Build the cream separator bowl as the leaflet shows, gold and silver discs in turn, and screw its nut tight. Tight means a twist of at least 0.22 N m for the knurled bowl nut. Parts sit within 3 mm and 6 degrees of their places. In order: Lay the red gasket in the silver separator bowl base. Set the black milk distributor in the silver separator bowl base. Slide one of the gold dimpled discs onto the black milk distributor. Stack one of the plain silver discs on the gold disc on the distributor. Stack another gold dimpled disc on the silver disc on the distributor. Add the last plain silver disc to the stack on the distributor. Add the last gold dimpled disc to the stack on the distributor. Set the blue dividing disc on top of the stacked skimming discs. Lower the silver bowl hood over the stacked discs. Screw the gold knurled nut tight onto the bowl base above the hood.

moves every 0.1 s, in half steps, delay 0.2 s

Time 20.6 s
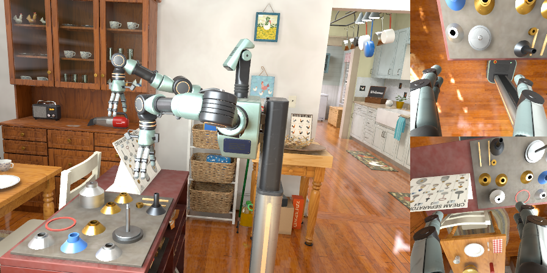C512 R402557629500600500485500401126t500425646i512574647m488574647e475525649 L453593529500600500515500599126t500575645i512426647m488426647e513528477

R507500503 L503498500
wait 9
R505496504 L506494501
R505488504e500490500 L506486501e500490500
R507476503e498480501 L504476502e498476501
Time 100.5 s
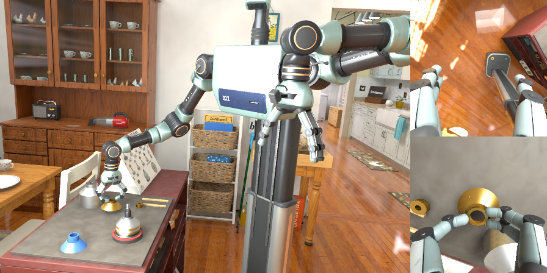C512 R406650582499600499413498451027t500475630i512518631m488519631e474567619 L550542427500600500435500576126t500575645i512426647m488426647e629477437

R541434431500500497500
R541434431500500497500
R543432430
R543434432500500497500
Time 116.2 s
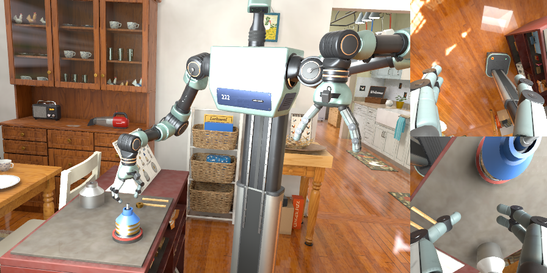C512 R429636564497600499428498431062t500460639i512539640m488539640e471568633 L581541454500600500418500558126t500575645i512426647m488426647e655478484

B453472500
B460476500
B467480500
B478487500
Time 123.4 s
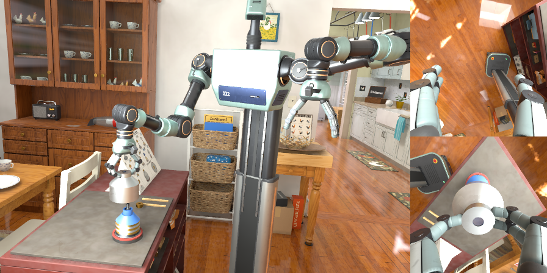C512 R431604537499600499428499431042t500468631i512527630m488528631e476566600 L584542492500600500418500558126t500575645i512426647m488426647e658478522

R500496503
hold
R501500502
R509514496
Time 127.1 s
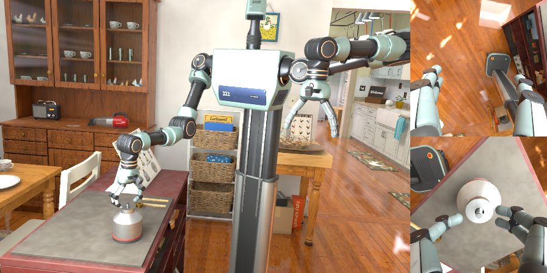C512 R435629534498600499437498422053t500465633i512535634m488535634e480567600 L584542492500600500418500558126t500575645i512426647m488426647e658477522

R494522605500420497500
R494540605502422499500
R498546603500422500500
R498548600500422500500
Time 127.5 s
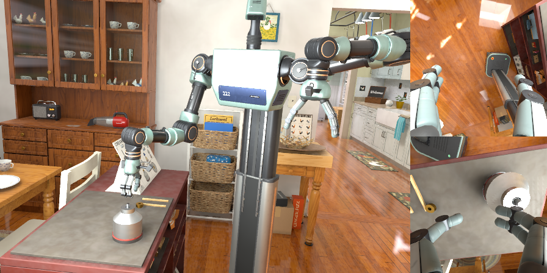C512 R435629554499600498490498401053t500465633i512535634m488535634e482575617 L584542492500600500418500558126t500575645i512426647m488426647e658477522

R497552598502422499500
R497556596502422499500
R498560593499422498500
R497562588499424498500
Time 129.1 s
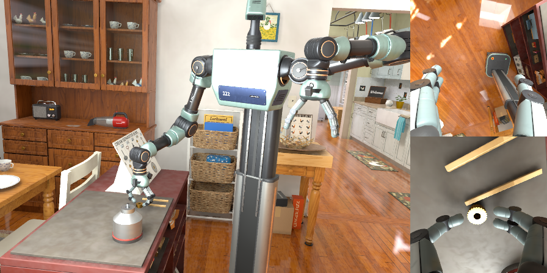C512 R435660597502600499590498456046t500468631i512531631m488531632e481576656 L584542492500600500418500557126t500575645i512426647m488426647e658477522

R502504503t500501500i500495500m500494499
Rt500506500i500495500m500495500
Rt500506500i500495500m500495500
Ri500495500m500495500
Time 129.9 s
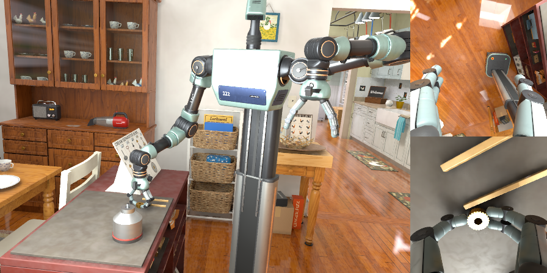C512 R435663597502600499590498456029t500474630i512520631m488521631e481576655 L584542492500600500418500558126t500575645i512426647m488426647e658477522

Ri500495500
Rt500506499i500499499m500497499
Rt500508498i500498498m500495498
Rt500507498i500499498
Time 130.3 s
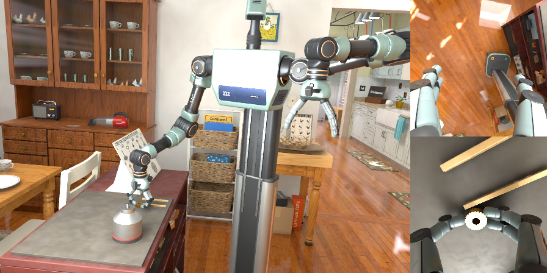C512 R435663597502600499590498456029t500471630i512516631m488520631e481576655 L584542492500600500418500557126t500575645i512426647m488426647e658477522

Rt500506499i500495498m500496499
R498498501m500495499
Rt500507497i500494497m500495498
R498500501t500507497
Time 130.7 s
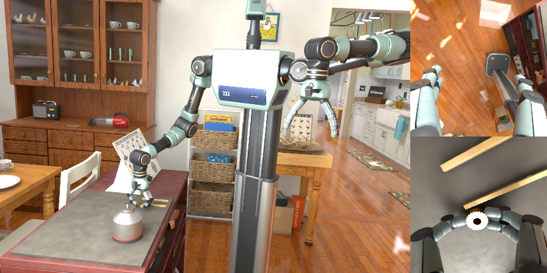C512 R435663597502600499590498456026t500474630i512517631m488518630e481576655 L584542492500600500418500558126t500575645i512426647m488426647e658477522

Rm500494498
Ri500493497
Rt500506498
R498498501t500507498
R498496501m500493497
R500482493500498500500m500494497
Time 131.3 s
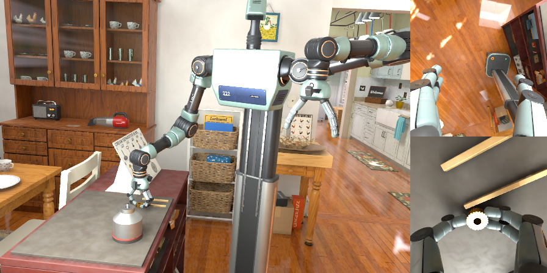C512 R435663597502600499590498456025t500475629i512517631m488518631e481576655 L584542492500600500418500558126t500575645i512426647m488426647e658477522

R503462480500496500500t500506498
R502446459500488500500
R504436438500478500500t500507497
R503432422499474498500t500508497m500493497
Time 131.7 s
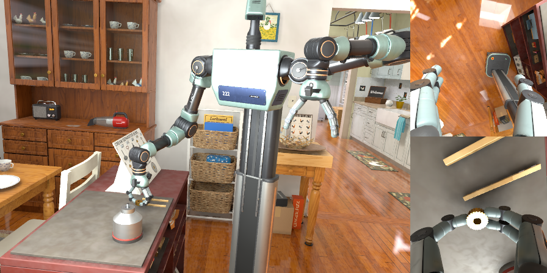C512 R434659595502600499590498457025t500475630i512517631m488518631e481576654 L584542492500600500418500557126t500575645i512426647m488426647e658477522

R504434416500472497500i500492496
R504434413500470497500t500509497
R504436416499472498500
R504436416499472498500
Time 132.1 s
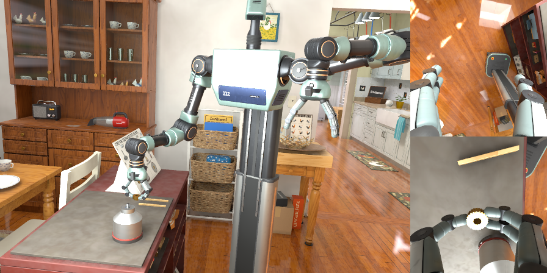C512 R435643576503600500597497477025t500475630i512517631m488518631e481578643 L584542492500600500418500557126t500575645i512426647m488426647e658477522

R505440415500472497500
R505448410500472497500
R504456403499470498500
R503468402500472500500
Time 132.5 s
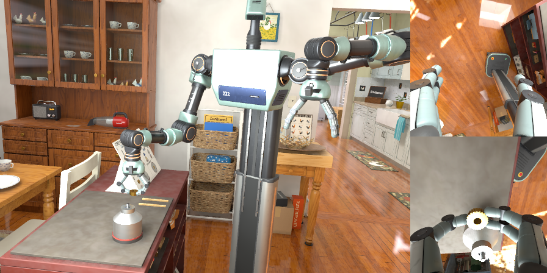C512 R436632560505600500600495496025t500475630i512517631m488518631e480576624 L584542492500600500418500557126t500575645i512426647m488426647e658477522

R504480406500474500500
R504490420499478498500
R502496444499486498500
R501498470498494501500
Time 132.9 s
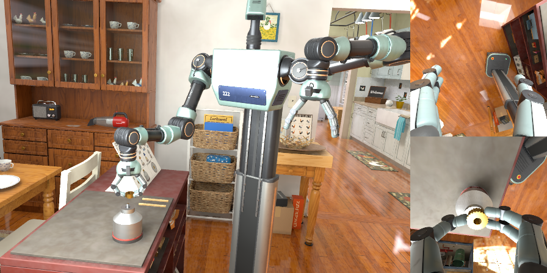C512 R437625536506600502598494519025t500475630i512517631m488518631e478568604 L584542492500600500418500557126t500575645i512426647m488426647e658477522

R500500490498498501500m500492496
hold
R500500503
R500502503
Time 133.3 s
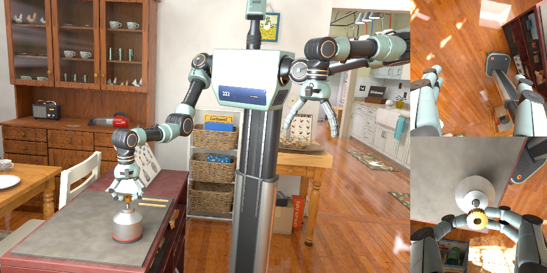C512 R437625530506600502597494524025t500475630i512517631m488518631e477563596 L584542492500600500418500558126t500575645i512426647m488426647e658478522

R500500503
hold
hold
hold
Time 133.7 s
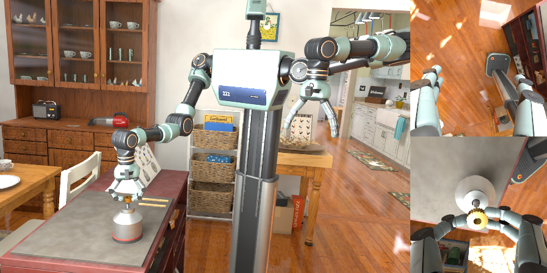C512 R437626530506600502597494524025t500475630i512517631m488518631e477563596 L584542492500600500418500558126t500575645i512426647m488426647e658478522

hold
hold
R499496506
hold
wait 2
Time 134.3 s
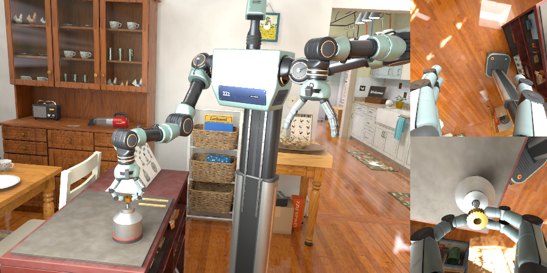C512 R437625530506600502597494524025t500475630i512517631m488518631e477563596 L584542492500600500418500558126t500575645i512426647m488426647e658478522

R497504507498500501500
R495510513497500502500
R495512513
R498510511497500500500
R499508508
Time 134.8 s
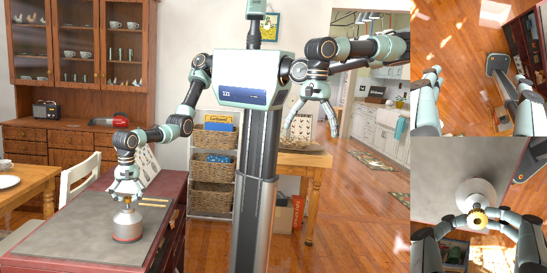C512 R436627531505600501597495524025t500475630i512517631m488518631e477565598 L584542492500600500418500558126t500575645i512426647m488426647e658478522

R498506504498500501500
R498506501
R501508502
R501510504
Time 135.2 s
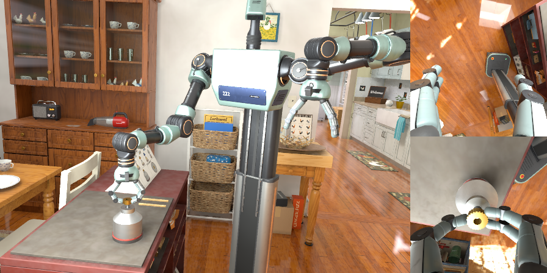C512 R436629532504600499597496524025t500475630i512517631m488518631e477565599 L584542492500600500418500558126t500575645i512426647m488426647e658478522

R500512503
R500514503
hold
R502508506i500494499
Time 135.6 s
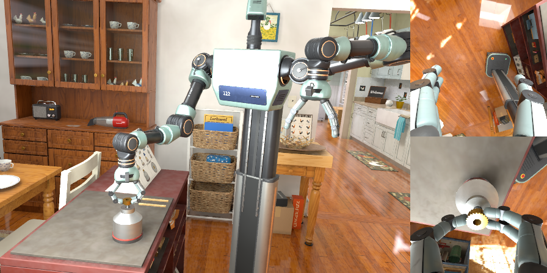C512 R436629532504600499597496524025t500475629i512516630m488518630e477565599 L585542492500600500418500558126t500575645i512426647m488426647e658477522

hold
R502506506
R503494500502500499500
R503482498503500498500
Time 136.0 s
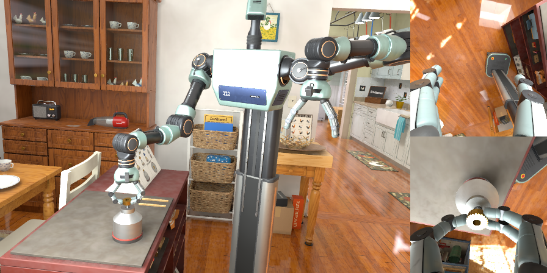C512 R436630532504600499597496524024t500475630i512515629m488517630e477565599 L585542492500600500418500557126t500575645i512426647m488426647e658477522

R503476490
R503476490502500499500
R504486495
R503496500
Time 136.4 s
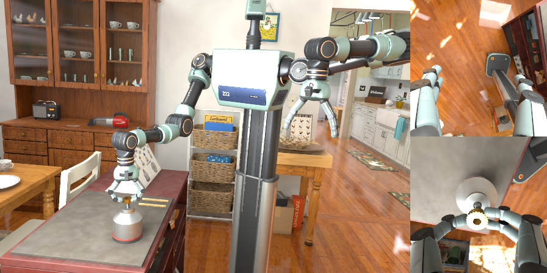C512 R436627530505600501597495524025t500475630i512516630m488517630e477564597 L584542492500600500418500557126t500575645i512426647m488426647e658477522

R500502503
hold
hold
hold
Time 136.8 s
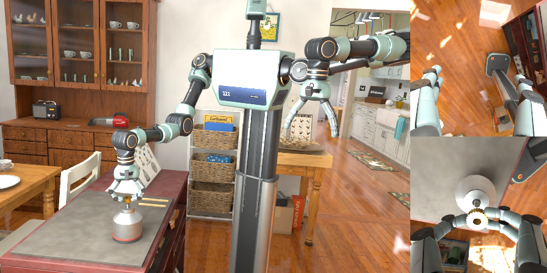C512 R437626529505600501597494524025t500475630i512516630m488517630e477563596 L584542492500600500418500558126t500575645i512426647m488426647e658478522

hold
R501502512498500504500
R500508520494500509500
R498510521494500512500
R499508516495500511500
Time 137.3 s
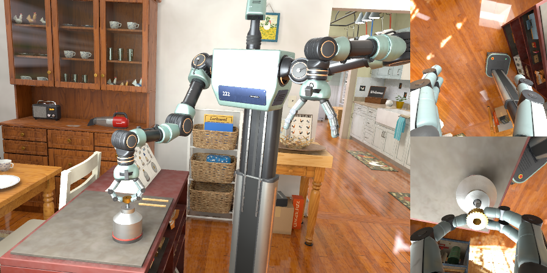C512 R436626529505600501597495524025t500475630i512516630m488517630e477564597 L584542492500600500418500558126t500575645i512426647m488426647e658478522

R499506508497500507500
R498508504
R498506501
R500506503
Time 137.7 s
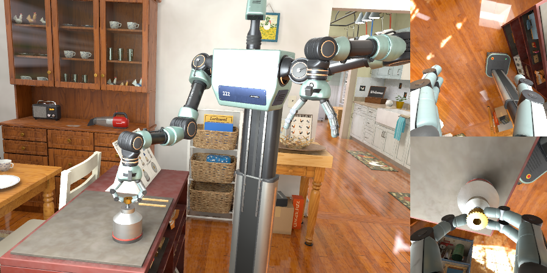C512 R436629533497600497597503524025t500475630i512516630m488517630e481568601 L584542492500600500418500558126t500575645i512426647m488426647e658477522

R500506503
R500506503t500509495i500494498
R500504503
hold
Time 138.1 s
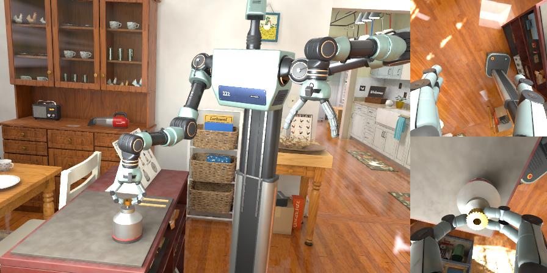C512 R436631533497600497597504524024t500475630i512516630m488517630e481568601 L584542492500600500418500557126t500575645i512426647m488426647e658477522

hold
R498498501502512496500
R497498500505528494500
R499498498504560495500
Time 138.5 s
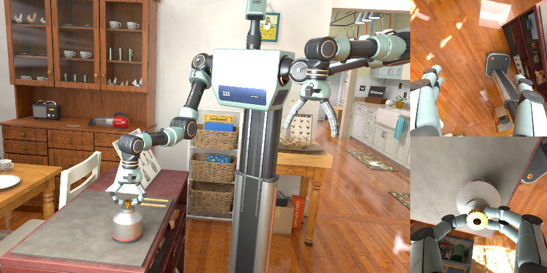C512 R436631533497600498597503523024t500475630i512516631m488517630e481568601 L584542492500600500418500558126t500575645i512426647m488426647e658477522

R499498498500590497500
R498498501500606500500
R498498501500608500500
R498498501500608500500
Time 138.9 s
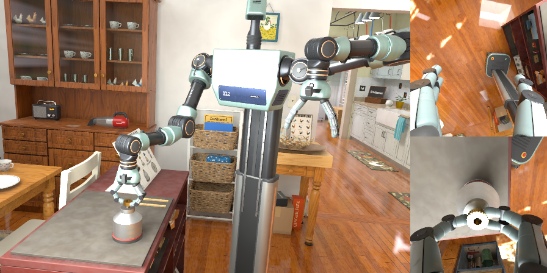C512 R436631533500600500598500482024t500476629i512517631m488518630e479566599 L584542492500600500418500558126t500575645i512426647m488426647e658477522

R498498501500606500500
R497498502500610500500
R498498504500606500500
R498498504500606500500
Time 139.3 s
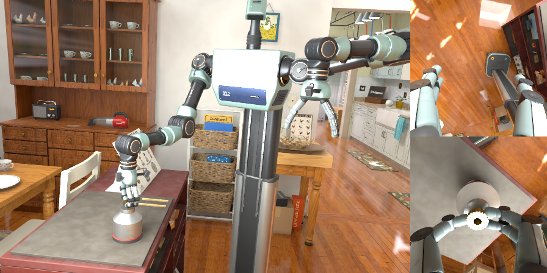C512 R436631532500600500546500411024t500476629i512516631m488518630e479566599 L584542492500600500418500557126t500575645i512426647m488426647e658477522

R500498503500606500500
R501498504500606500500
R501498504500608500500
R501498504500610500500
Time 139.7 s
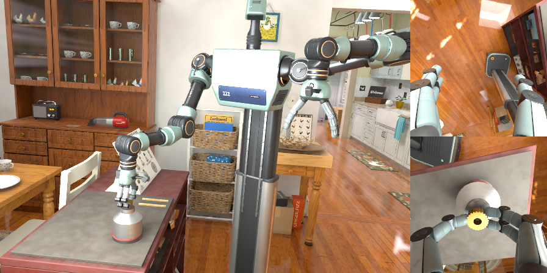C512 R436631532500600500469500405024t500476629i512517631m488518630e479566599 L584542492500600500418500557126t500575645i512426647m488426647e658477522

R501498504500608500500
R502498506500606500500
R504498505499608498500
R504498505499606498500
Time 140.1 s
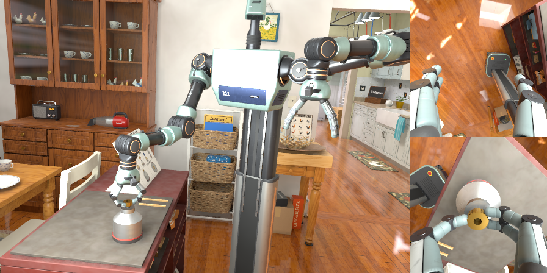C512 R435631532500600500410500457024t500476629i512517631m488518630e479566599 L584542492500600500418500558126t500575645i512426647m488426647e658478522

R504498505500608500500
R505498504500608500500
R504498502500606500500 L504498505
R504498502499606498500
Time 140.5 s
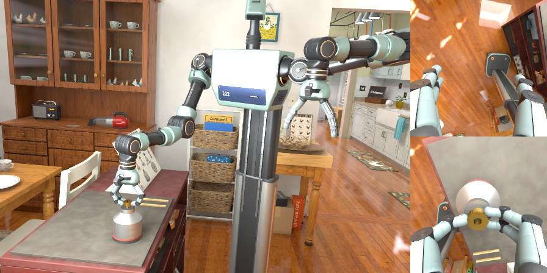C512 R435631532500600500403500526024t500476629i512517631m488518630e479566599 L584542492500600500418500558126t500575645i512426647m488426647e658478522

R504498502499608498500
R504498502500608500500
R504498499500608500500
R504498499500608500500
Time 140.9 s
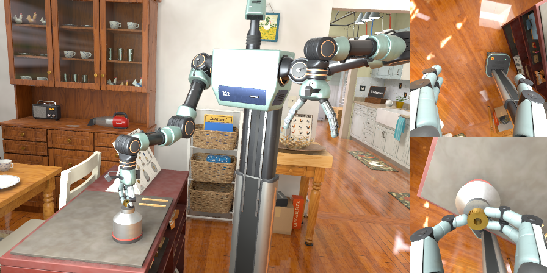C512 R435631533500600500460500591024t500476629i512517631m488518630e479566600 L584542492500600500418500558126t500575645i512426647m488426647e658477522

R503498500497600500500
R502498499497564500500
R502498499500524500500
R502498499500504500500
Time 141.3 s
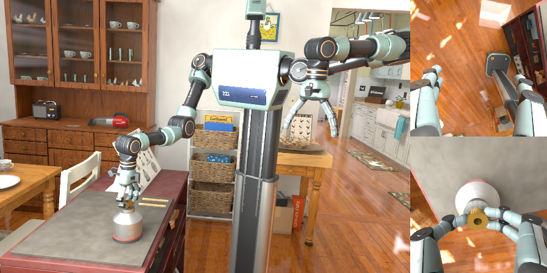C512 R436632533500600500526500597024t500476629i512517631m488518630e479566600 L584542492500600500418500558126t500575645i512426647m488426647e658477522

hold
R500498503500500500500
hold
hold
hold
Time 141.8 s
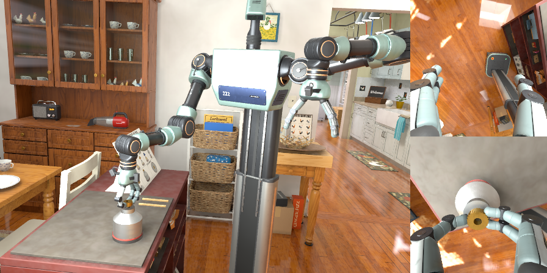C512 R436632533500600500537500593024t500476629i512517631m488518630e479566600 L584542492500600500418500557126t500575645i512426647m488426647e658477522

R500498503
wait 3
Rt500508497m500492496
R501498502500496500500t500504499i500497499m500496499
R502498499499486498500t500499500i500500501m500500501
R502498499497450500500t500498500i500502500m500502500
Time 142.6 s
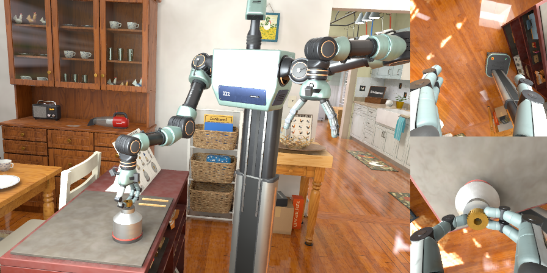C512 R436632533500600501537500593024t500476629i512517631m488518630e479566600 L584542492500600500418500557126t500575645i512426647m488426647e658477522

R502500499498410501500t500497499i500502499m500503499
R500500500500392500500t500496500i500503499m500504499
R500498500500388500500t500497500
R500498503500390500500t500499500i500502499
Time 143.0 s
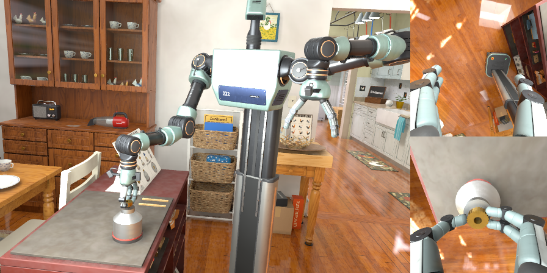C512 R436631533500600500512500599028t500474630i512519632m488519631e479566600 L584542492500600500418500558126t500575645i512426647m488426647e658477522

R501498504500388500500t500501499m500501500
R500498503500390500500t500501500
R501498504500388500500t500502500i500502500m500502500
R500498503500390500500
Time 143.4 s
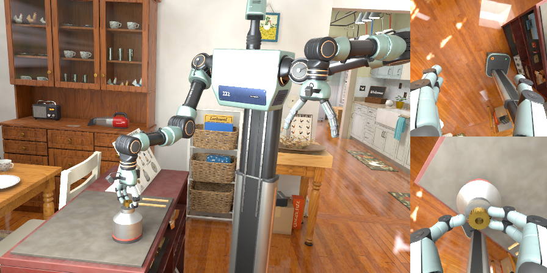C512 R436631532500600500427500568035t500471629i512523631m488523630e479566599 L584542492500600500418500557126t500575645i512426647m488426647e658477522

R500500503499390498500t500502500
R500498503499388498500
R498498504500388500500
R500498503500390500500
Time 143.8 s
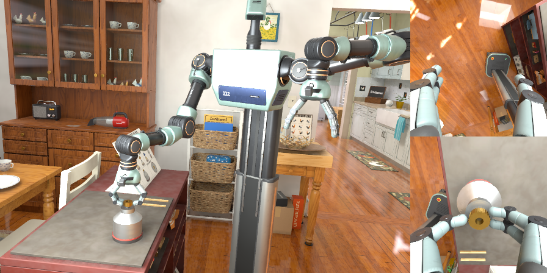C512 R436632532500600500400500491034t500473629i512524631m488524630e479566599 L584542492500600500418500557126t500575645i512426647m488426647e658477522

R500498503500390500500
R500498503500388500500
R501498504500386500500
R500498503500390500500
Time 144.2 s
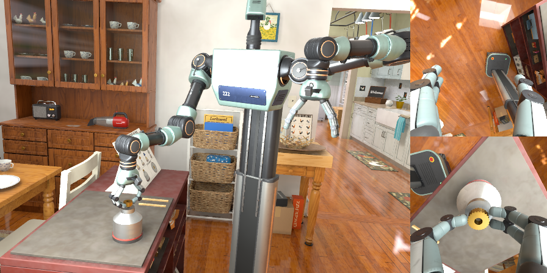C512 R436631532500600500439500421034t500474629i512524631m488525630e479566599 L584542492500600500418500557126t500575645i512426647m488426647e658477522

R500500503499392498500
R500498503499390498500
R500498503498388501500
R500498503498388501500
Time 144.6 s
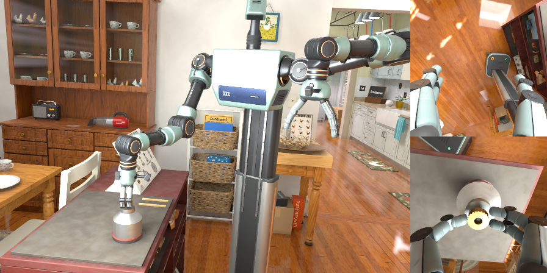C512 R436632532500600500518500402034t500474629i512524631m488525630e479566599 L584542492500600500418500558126t500575645i512426647m488426647e658477522

R500498503500388500500
R500498503500390500500
R500498503500390500500
R500500503500388500500
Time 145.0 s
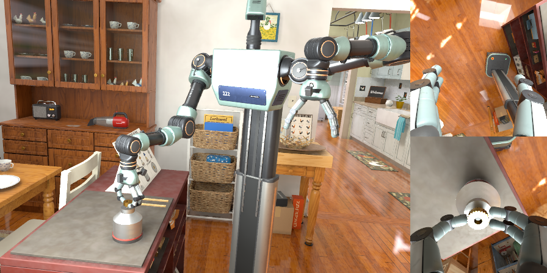C512 R436631532500600500585500448034t500474629i512524631m488525630e479566599 L584542492500600500418500558126t500575645i512426647m488426647e658477522

R500498503500388500500
R501498504500390500500
R500498503498396501500
R500498503498438501500
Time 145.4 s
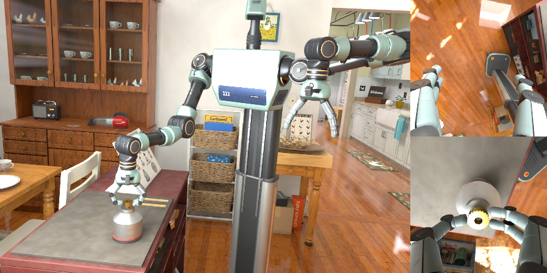C512 R436632532500600500598500518034t500474629i512524631m488525630e479566599 L584542492500600500418500557126t500575645i512426647m488426647e658477522

R500498503500476500500
hold
hold
hold
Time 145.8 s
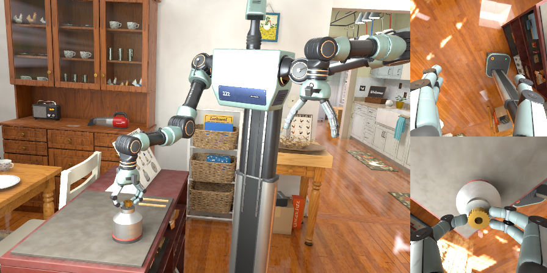C512 R436631532500600500571500570034t500474629i512524631m488525630e479566599 L584542492500600500418500557126t500575645i512426647m488426647e658477522

hold
R501498504500504500500t500505500i500495500m500495500
R501498504500510500500
R500498503500526500500i500495500m500495500
R500500503500544500500t500498500i500495500m500495500
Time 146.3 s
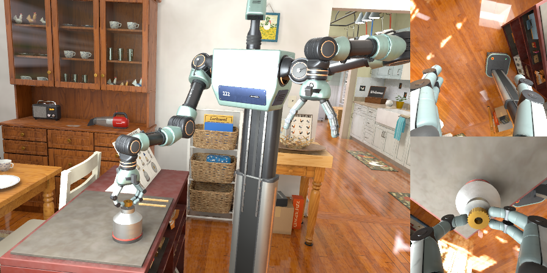C512 R436631533500600500572500569030t500476629i512522631m488523630e479566599 L584542492500600500418500557126t500575645i512426647m488426647e658477522

R501500504500570500500t500500499i500499500m500499500
R501498504500594500500t500503498i500497498m500498499
R500498503500604500500t500508497i500496498m500496498
R500500503500606500500t500509496i500495497m500495497
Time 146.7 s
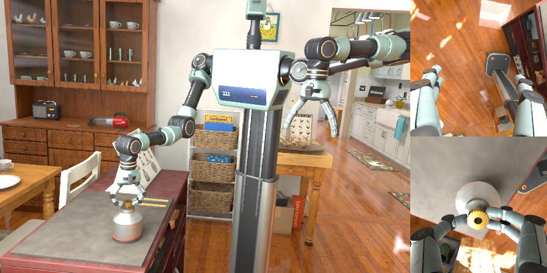C512 R436631533500600500594500533027t500475629i512520631m488520631e479566599 L584542492500600500418500557126t500575645i512426647m488426647e658477522

R500498503498606501500t500509497i500494498m500494498
R501498502498608501500
R501498502500608500500
R501498502499608498500
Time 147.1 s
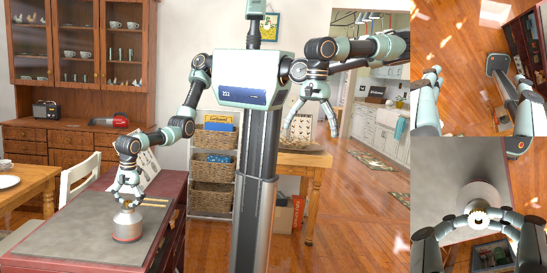C512 R436632533500600500590500456025t500477629i512519630m488519630e479566599 L584542492500600500418500557126t500575645i512426647m488426647e658477522

R501498502500610500500
R501498502500608500500
R501498502500608500500
R501498502500610500500
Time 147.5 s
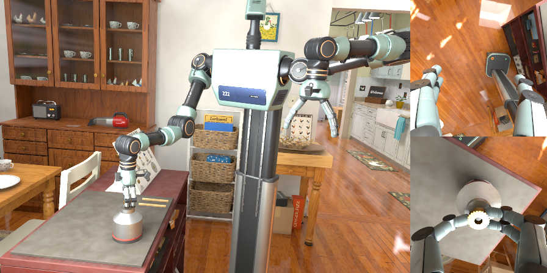C512 R436632533500600500539500408025t500477629i512519631m488519630e479566599 L584542492500600500418500558126t500575645i512426647m488426647e658477522

R501498502500608500500
R501498502500608500500
R501498502500606500500
R501498502500610500500
